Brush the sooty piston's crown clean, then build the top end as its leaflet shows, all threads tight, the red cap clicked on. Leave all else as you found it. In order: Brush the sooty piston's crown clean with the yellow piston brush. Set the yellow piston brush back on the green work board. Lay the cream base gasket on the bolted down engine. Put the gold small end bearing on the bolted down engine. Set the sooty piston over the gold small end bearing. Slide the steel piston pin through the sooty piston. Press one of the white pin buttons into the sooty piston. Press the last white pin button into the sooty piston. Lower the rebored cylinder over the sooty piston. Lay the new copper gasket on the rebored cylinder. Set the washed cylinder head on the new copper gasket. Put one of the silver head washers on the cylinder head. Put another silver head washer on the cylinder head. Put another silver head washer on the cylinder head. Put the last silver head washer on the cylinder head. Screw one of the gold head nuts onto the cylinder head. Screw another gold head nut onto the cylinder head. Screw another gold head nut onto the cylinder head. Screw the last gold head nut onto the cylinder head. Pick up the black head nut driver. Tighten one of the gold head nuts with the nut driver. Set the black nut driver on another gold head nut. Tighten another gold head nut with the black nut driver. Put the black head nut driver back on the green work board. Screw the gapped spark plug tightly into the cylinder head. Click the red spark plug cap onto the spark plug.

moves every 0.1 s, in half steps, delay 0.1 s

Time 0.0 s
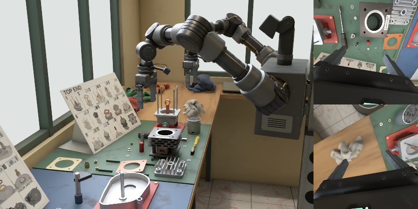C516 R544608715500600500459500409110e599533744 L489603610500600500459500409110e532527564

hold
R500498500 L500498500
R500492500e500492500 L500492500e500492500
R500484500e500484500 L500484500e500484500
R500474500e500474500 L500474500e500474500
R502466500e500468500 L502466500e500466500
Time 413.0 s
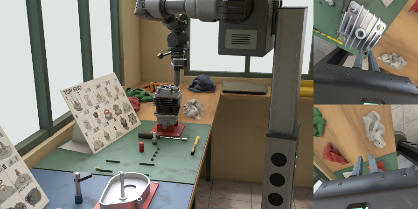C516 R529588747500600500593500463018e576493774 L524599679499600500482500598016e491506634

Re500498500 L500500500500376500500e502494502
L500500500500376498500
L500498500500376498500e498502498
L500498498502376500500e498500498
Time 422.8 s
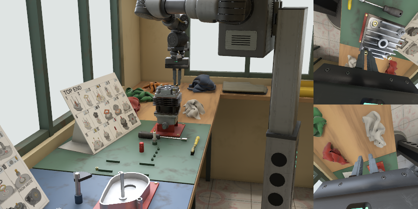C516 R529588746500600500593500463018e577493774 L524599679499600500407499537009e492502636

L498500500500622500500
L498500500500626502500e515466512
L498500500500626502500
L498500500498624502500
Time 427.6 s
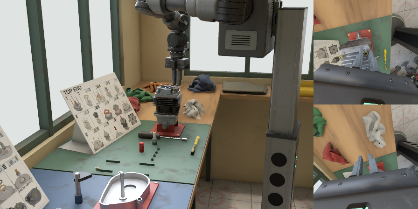C516 R529588747500600500593500463018e577493774 L524599679499600500581501442016e493500636

L500498500500414500500
L500500500502390500500
L500500498502380500500
Re500498500 L498500498502378500500e498504498
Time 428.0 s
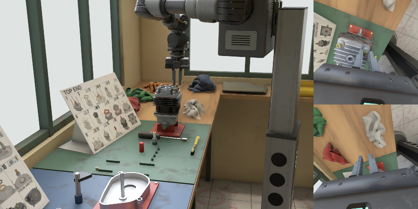C516 R529588747500600500593500463018e577493774 L524599679499600500600501495016e492504635

Re500496500 L500500500500376500500e502496502
L500500500500376500500
L502500500500376500500e500502502
L500500500502378500500e498502500
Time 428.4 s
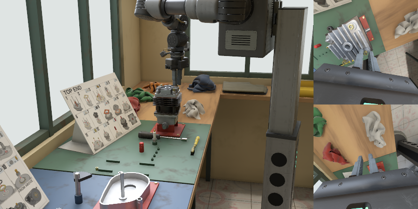C516 R529588747500600500593500463018e576493774 L524599679499600500573501569016e491506635

L500500500502378500500e502490502
L500500498502376500500e500496500
L500500498500374500500
L500500500500376500500e502500502
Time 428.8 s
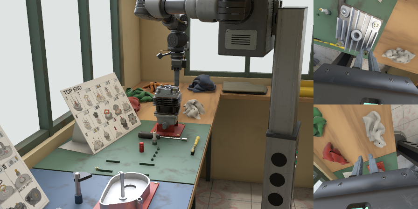C516 R529588746500600500593500463018e576492774 L523599679499600500502500600016e491505635

L500500500500376500500
L500498500502376500500e500490502
Re502502500 L502500498502376498500e498496500
L500500498502376500500
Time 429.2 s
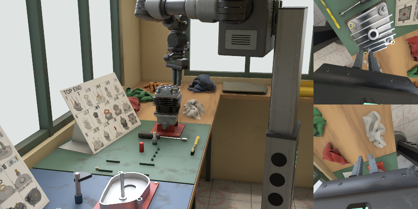C516 R529588747500600500593500463018e576493774 L524599679499600500423499563016e491505635

Re500498500 L500500500500376500500e500498500
L500498500500400500500
L500498500500442500500
hold
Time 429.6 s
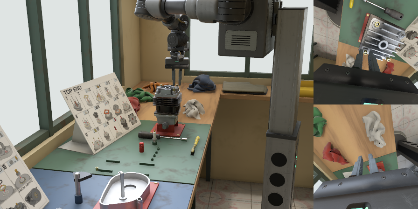C516 R529588747500600500593500463018e576492774 L524599679499600500400499504016e491506635

hold
L500500500500500500493
hold
hold
hold
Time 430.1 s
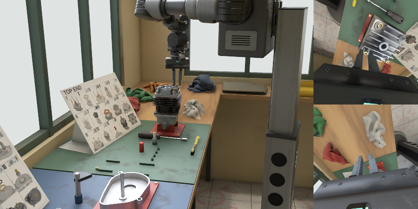C516 R529588746500600500593500463018e576492774 L524599679499600500400499502010e491506635

L500500500500524500497
L500500500500566500500e504478504
L500500500500604500500
L500500500500620500500
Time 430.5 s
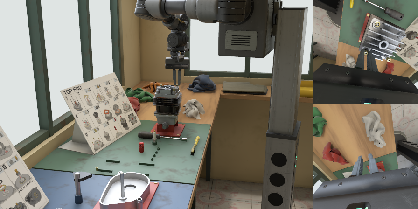C516 R529588746500600500593500463018e576492774 L524599679499600500404499528009e492503635

L498500500498624500500
L498500500498624500500e511468509
L498500500498624502500
L498500500500624502500
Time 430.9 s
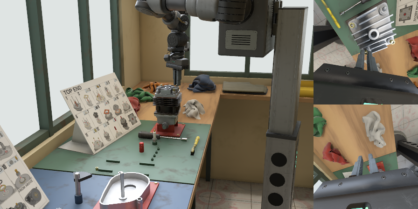C516 R529588746500600500593500463018e576492774 L524599679500600500453500588009e494497637

L498500500500624502500
L498500502500624500500e507486505
L498500502500622500500
L498500502500622500500e498500498
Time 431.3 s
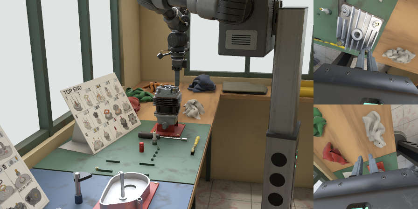C516 R529588746500600500593500463018e576492774 L524599679499600500531500595009e495494638

L498500502500624502500
L498500502500626502500e500500500
L498500504500624502500e502500502
L498500504500622500500e496506498
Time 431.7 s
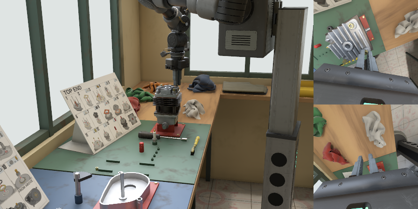C516 R529588746500600500593500463018e576492774 L524599679499600500590501543009e495494638

L500500504500622500500e500502500
L500500504500624500500
L500500504500624500500e500502500
L500500504500626500500
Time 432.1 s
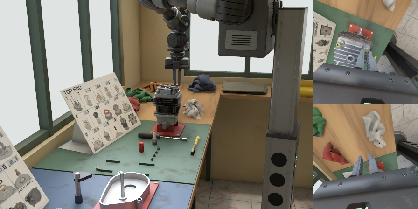C516 R529588746500600500593500463018e576492774 L524599679499600500594500466009e496493638

L500500504500624500500e496508498
L500500502500624502500
L502500502500624500500e496506498
L502500502500624500500
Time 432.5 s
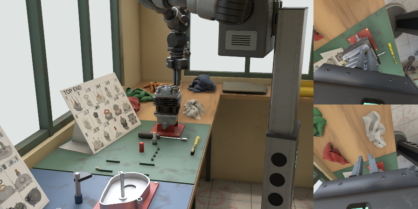C516 R529588746500600500593500463018e576492774 L523599679499600500540500408009e496493638

L502500502500622500500
L502500502500624500500
L502500502500600500500
L502500500498558500500
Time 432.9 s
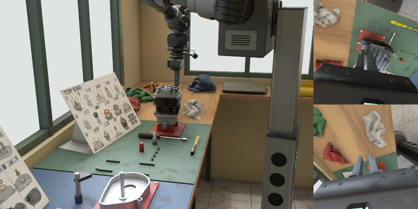C516 R529588746500600500593500463018e576492774 L523599679499600500462500407009e498490639

hold
hold
hold
L502500500500500500507
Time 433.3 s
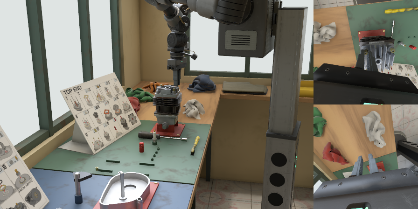C516 R529588747500600500593500463018e576492774 L523599679499600500448499415009e498489640

hold
L500500500
hold
L498500500500492500500
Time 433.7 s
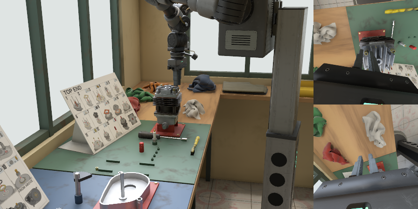C516 R529588747500600500593500463018e576492774 L524599679499600500448499415016e498489640

L500500500502454500500
L500500500502412500500
L500500498502384500500
L498500498500376500500
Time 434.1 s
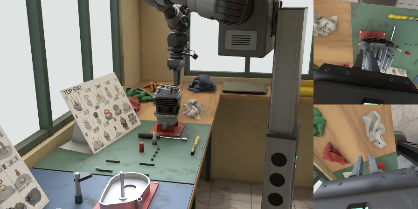C516 R529588747500600500593500463018e576492774 L524599679499600500471500404016e497491639

L500500500502376500500
L502500500502376500500
L502500500502376500500
L500500500500376500500
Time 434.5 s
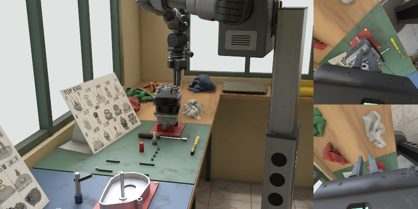C516 R529588747500600500593500463018e576492774 L524599679499600500557501418016e493499637

L500500500500376500500
L500500500502376500500
L500500500502376500500
L500500498502376500500e493522493
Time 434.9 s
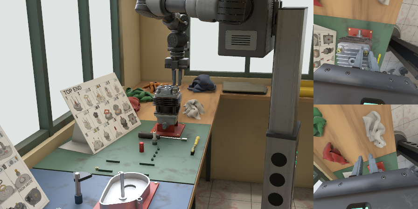C516 R529588747500600500593500463018e576492774 L524599679499600500597501475016e492503635

L500500498502376500500e498504498
L500500498502376500500
L500498500500378500500e502490504
L502502500500376498500
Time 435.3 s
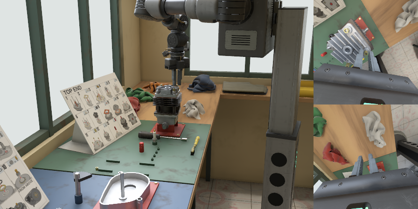C516 R529588746500600500593500463018e576492774 L523599679499600500580501560016e491506634

L500500500500376500500e502498502
Re500502500 L500500500502376500500e500498500
L500498500502376500500
L500498500502374500500e500492502
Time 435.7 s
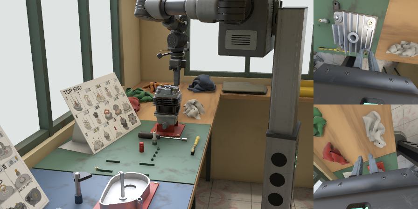C516 R529588747500600500593500463018e576492774 L523599679499600500512500599016e491506634

L500500498500376500500
Re500502500 L500500498500376500500e502498502
L502500500500376498500e500498500
L500500500502376500500
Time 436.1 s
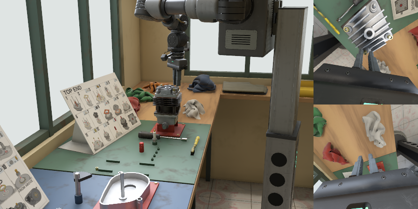C516 R529588746500600500593500463018e576493774 L524599679499600500436499577016e491506635

L500500500502376500500e500492502
L500500498502384500500
L500500500500420500500
Le502502502
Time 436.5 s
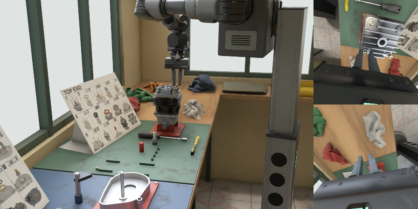C516 R529588746500600500593500463018e577493774 L523599679499600500402499519016e491505635

L500500500
L500498500500500500493
hold
hold
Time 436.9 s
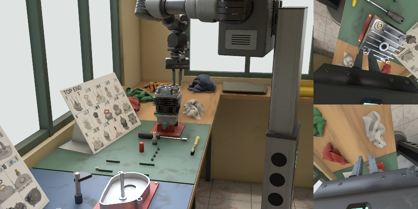C516 R529588747500600500593500463018e576493774 L524599679499600500400499502016e492505635

L500500498500500500497
hold
hold
L500500498500508500500
L500500498500546500500
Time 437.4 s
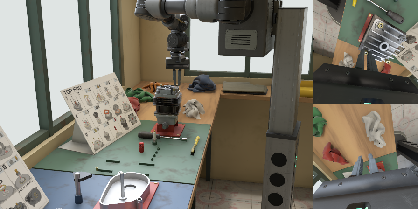C516 R529588747500600500593500463018e576493774 L524599679499600500400499502009e491505635

L500500498500588500500
L500500498498616500500
L498500498498622500500e507468507
L498500500498624500500
